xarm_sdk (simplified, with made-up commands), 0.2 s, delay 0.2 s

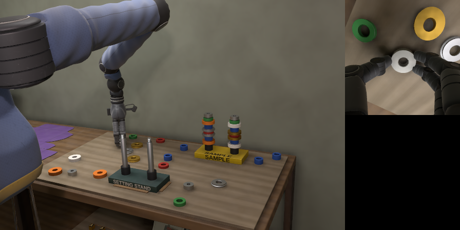R 859 27 36, 0 0 -100, -88 -48 1, 41, tips 0 -32 176, 15 31 178, -15 31 178. Base. Camera -484 -818 612, 88 38 -29, 38 -92 -5
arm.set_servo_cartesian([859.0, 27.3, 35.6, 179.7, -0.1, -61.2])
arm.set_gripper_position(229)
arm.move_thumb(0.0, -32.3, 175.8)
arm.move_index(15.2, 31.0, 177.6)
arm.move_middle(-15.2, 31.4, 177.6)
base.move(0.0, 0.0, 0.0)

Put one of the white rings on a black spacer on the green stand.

arm.set_servo_cartesian([828.4, -2.3, 100.0, 179.9, -0.1, -61.7])
arm.set_gripper_position(146)
arm.move_thumb(0.0, -13.3, 169.8)
arm.move_index(15.2, 16.0, 173.6)
arm.move_middle(-15.2, 15.9, 173.5)
